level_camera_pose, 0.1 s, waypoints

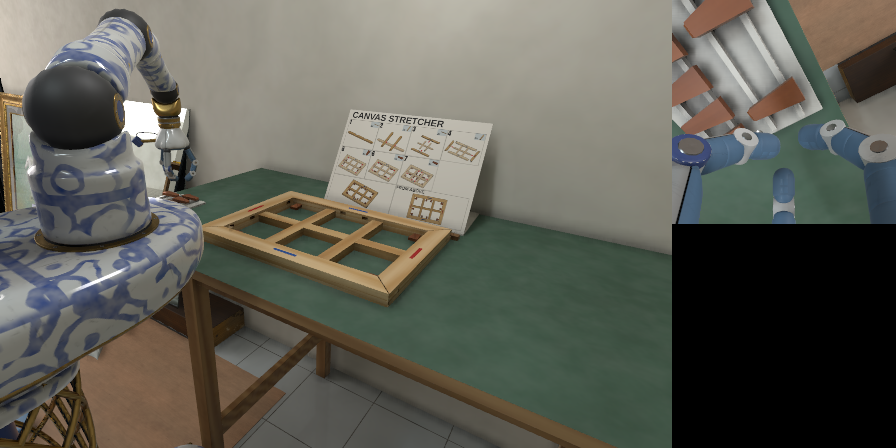R -463 342 1153, 2 100 -1, 4 1 100, 26, tips 0 -12 138, 18 11 144, -26 15 145. Base. Camera 404, 1 38 92, 100 -3 0
R384585538502600499504501600026t500500500i500500500m500500500 B500500500

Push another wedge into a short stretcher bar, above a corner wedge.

R384585538502600499504501600032t500496505i503501503m497501502 B500499500
